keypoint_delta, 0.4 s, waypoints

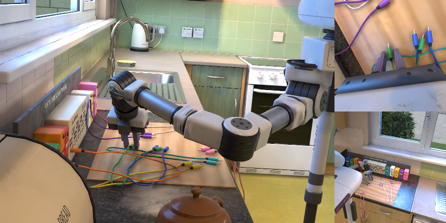R -81 435 1438, 12 89 45, 97 0 -26, 23. Base. Camera 456, 1 22 98, 100 -7 0

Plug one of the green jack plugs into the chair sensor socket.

R500500500521501494478501505
